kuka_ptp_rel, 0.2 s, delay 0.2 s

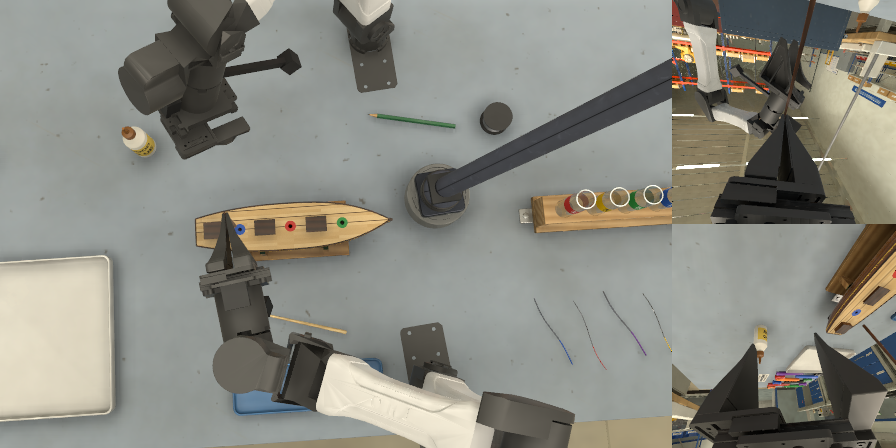R joints 31 -6 103 60 92 7, 317 -145 154, 35 18 -92, -40 92 2, 75. L joints 25 -15 140 -36 28 -3, 309 21 230, 6 -100 1, 100 6 7, 1. Camera 184 149 1002, -2 -13 -99, -99 16 -1

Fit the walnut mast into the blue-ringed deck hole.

L: PTP_REL {A1 0.00, A2 0.63, A3 1.09, A4 -1.40, A5 0.43, A6 0.14}
L: GRIP(0.0)
